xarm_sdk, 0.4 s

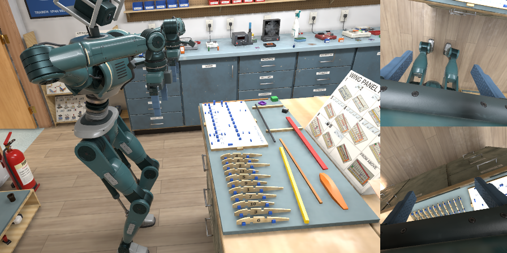R 338 -351 269, 1 0 -100, 7 100 1, 110. L 352 10 249, 0 0 -100, 0 -100 0, 110. Base. Camera 489 -1157 637, -6 87 -49, 100 4 -6
right.set_servo_cartesian([338.3, -350.9, 269.3, 179.7, 0.5, 176.1])
right.set_gripper_position(850)
left.set_servo_cartesian([352.3, 10.0, 249.0, 180.0, 0.0, 0.0])
left.set_gripper_position(850)
base.move(0.0, 0.0, 0.0)

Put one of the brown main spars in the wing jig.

right.set_servo_cartesian([341.7, -385.1, 267.6, 177.6, 1.7, 159.5])
left.set_servo_cartesian([352.1, 10.0, 249.1, 180.0, 0.0, 0.0])
